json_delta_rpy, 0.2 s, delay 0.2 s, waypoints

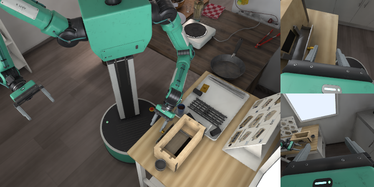R 392 -437 427, 78 49 -40, 53 -85 -1, 110. L 426 80 39, 38 -63 -68, -86 -52 0, 58. Base. Camera 1096 -146 1242, -61 13 -78, 29 96 -6

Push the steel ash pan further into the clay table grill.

{"right": {"position": {"x": 0.0, "y": 0.3, "z": 0.1}, "rotation": {"roll": -0.1, "pitch": -0.1, "yaw": 0.0}}, "left": {"position": {"x": 26.2, "y": 15.8, "z": 5.7}, "rotation": {"roll": 0.0, "pitch": -0.1, "yaw": 0.0}}, "base": {"forward": 0.1, "left": 0.4, "turn_left": 0.0}}
